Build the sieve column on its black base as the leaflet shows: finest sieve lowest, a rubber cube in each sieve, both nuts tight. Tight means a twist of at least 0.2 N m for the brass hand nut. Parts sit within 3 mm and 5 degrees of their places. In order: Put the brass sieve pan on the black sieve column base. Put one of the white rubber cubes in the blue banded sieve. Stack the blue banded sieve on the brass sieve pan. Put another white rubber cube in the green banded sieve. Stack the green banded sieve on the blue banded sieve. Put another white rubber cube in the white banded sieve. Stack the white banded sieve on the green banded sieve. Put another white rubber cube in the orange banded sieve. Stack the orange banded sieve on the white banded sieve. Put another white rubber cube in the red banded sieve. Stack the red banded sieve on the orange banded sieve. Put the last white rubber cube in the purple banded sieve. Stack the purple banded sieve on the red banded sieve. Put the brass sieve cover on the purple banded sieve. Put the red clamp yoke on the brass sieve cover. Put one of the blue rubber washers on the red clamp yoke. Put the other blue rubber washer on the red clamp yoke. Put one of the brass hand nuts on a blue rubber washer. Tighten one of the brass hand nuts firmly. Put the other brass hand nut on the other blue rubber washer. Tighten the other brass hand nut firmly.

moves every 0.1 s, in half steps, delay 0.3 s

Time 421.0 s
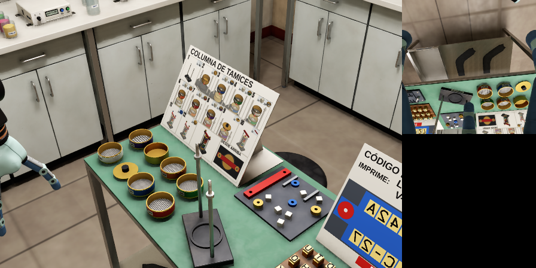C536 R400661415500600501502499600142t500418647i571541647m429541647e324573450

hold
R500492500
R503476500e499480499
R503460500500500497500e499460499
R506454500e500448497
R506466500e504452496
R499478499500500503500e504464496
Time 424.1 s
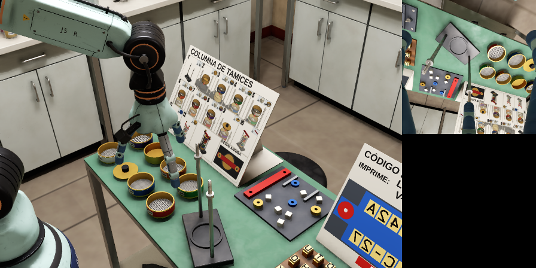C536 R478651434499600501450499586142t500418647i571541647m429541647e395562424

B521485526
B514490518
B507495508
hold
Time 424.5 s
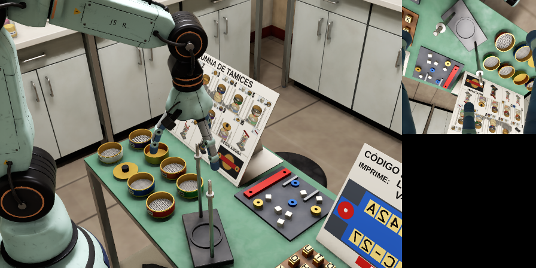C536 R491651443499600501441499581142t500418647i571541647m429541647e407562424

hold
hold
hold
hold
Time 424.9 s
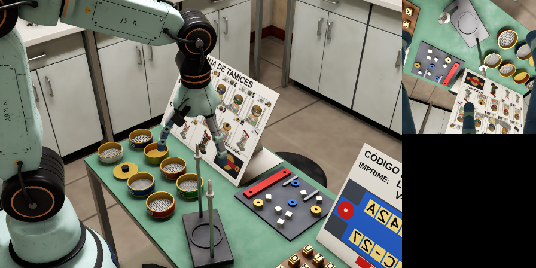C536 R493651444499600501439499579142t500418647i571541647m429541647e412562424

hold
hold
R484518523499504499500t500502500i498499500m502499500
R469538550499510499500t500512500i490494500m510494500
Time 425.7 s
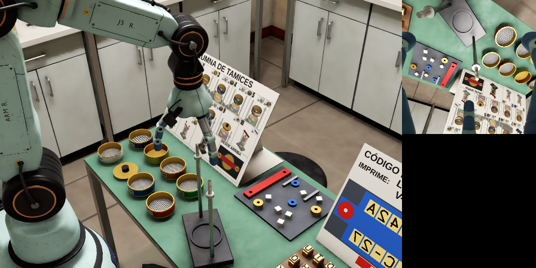C536 R489657451500600500443500582132t500426647i564537647m436537647e412562424

R458562586501514501500t500505500i489494500m511494500
R462562587503514500500t500507500i495497500m505497500
R466562588503514500500t500508500i496497500m504497500
R471562589504514501500t500509500m502498500
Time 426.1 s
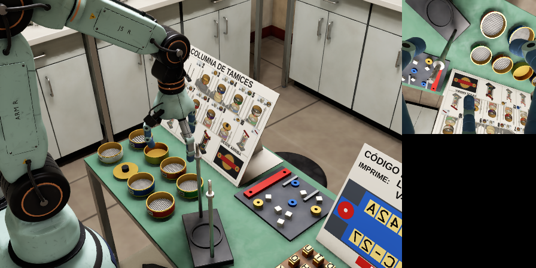C536 R479669469500600499453501588108t500435646i552530647m448530647e415562425

R474562592504514501500t500499500i494497500m506497500
R475562591503514500500t500507500i484491498m516491498
R476562592503514500500t500503500i499500500m500501500
R476562592503512500500i505503500m495503500
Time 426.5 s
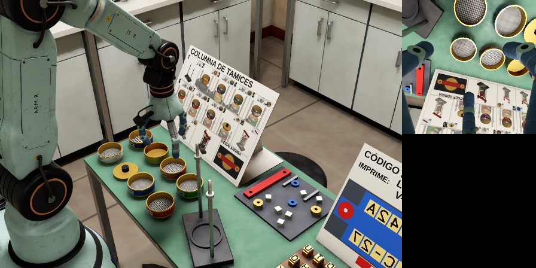C536 R471683488500600499463501593093t500445646i547527647m453527647e424565436

R476564592503512500500
R479562592503514500500
R478562593501514501500
R478560590501512501500
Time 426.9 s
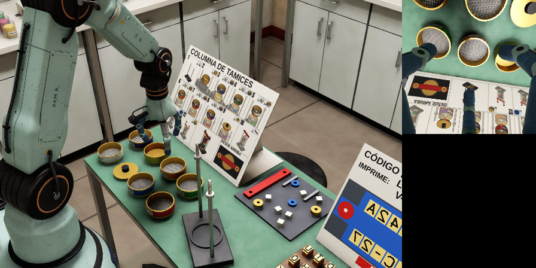C536 R465698510501600499473501596088t500447647i545526646m455526646e433573457

R481552577503510500500
R487540559503508500500
R493524532
R498508511503502500500
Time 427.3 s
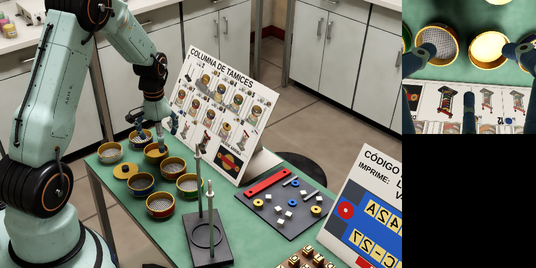C536 R460710526500600498481502598090t500447647i546527646m454527646e436581471

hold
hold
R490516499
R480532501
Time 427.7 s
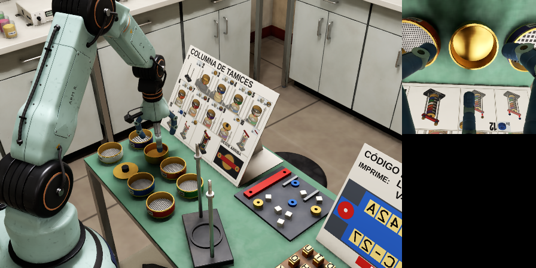C536 R459714532500600500485500599090t500447647i546527646m454527646e436587477

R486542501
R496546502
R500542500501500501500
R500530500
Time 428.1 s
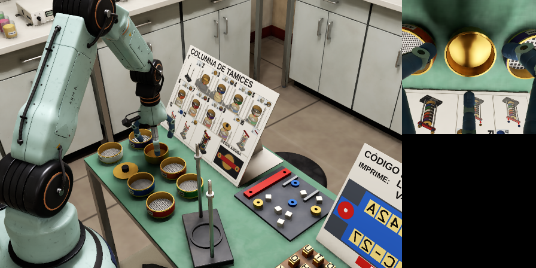C536 R456720532500600500485500599090t500447647i546527646m454527646e436589480

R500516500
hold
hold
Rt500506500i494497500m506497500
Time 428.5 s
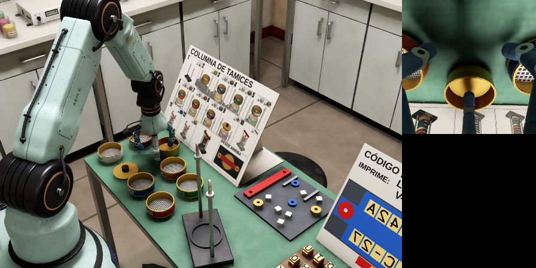C536 R456727532500600500485500599090t500447647i546527646m454527646e438593483

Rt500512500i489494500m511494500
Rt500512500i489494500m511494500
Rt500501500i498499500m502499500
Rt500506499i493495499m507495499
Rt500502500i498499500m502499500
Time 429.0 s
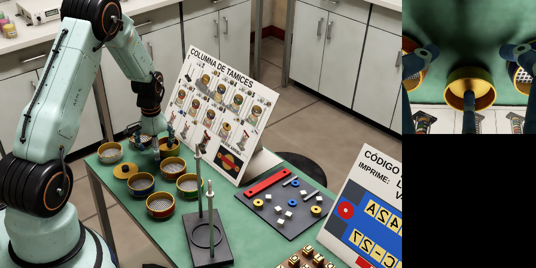C536 R456727532500600500485500599074t500456647i539523646m461523646e438593484

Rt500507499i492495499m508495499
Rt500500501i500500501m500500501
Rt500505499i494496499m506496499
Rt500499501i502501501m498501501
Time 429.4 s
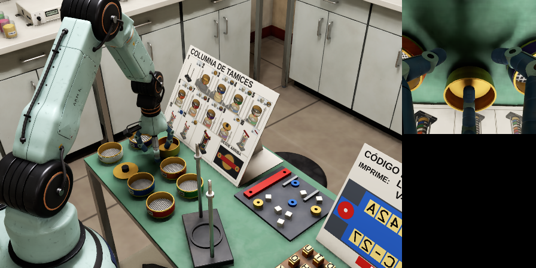C536 R456727532500600500485500599062t500461646i533520646m467520646e438593484

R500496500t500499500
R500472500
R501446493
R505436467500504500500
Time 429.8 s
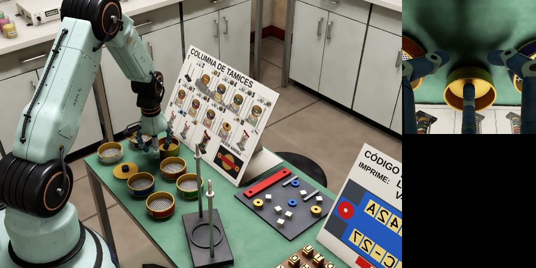C536 R456727532500600500485500599056t500463646i531518646m469518646e438593484

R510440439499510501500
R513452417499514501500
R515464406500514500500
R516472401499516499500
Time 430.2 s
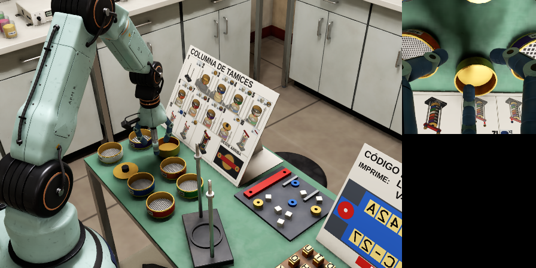C536 R457714526500600501488499599060t500462646i533519647m467519647e436583474

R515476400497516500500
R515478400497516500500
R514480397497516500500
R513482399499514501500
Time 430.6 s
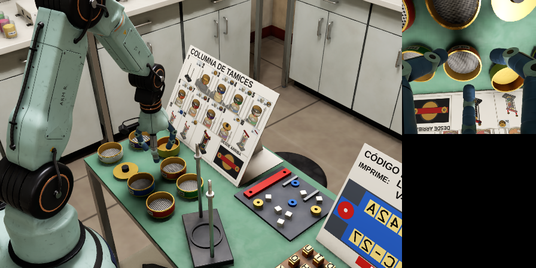C536 R461707505500600501500499600060t500462646i533519647m467519647e434574459

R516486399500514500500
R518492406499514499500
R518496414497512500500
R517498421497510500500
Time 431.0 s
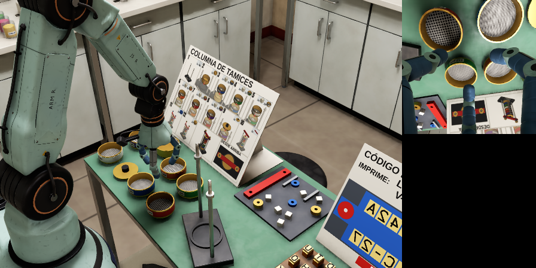C536 R464703483500600501511499599060t500462646i533519647m467519647e431568444

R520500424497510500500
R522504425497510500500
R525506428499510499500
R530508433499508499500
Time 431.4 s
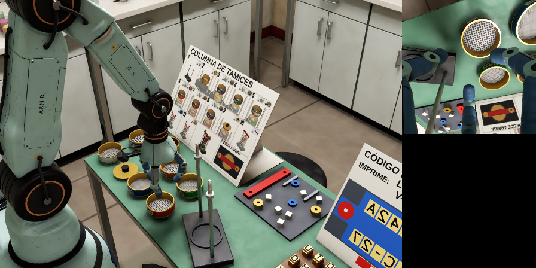C536 R468702465499600501519499598060t500462646i533519647m467519647e430566436

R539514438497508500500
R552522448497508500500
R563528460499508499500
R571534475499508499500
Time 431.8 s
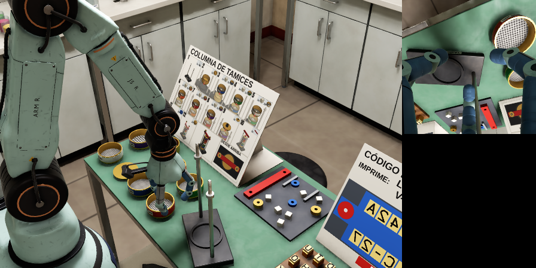C536 R475704450499600501526499597060t500462646i533519647m467519647e433566433

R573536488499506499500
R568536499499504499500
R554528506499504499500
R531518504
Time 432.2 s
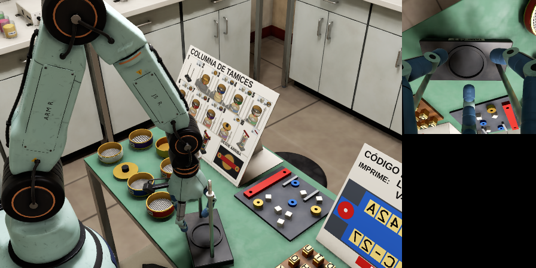C536 R489711444499600501531499595060t500462646i533519647m467519647e448572434

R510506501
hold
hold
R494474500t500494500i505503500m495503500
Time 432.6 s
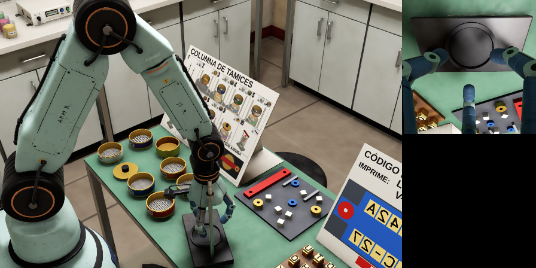C536 R497715445499600500533500594060t500462646i533519647m467519647e455576435

R490448502t500485500i513508500m487508500
R486436501i512507500m488507500
R486434504500502500500
R488434508
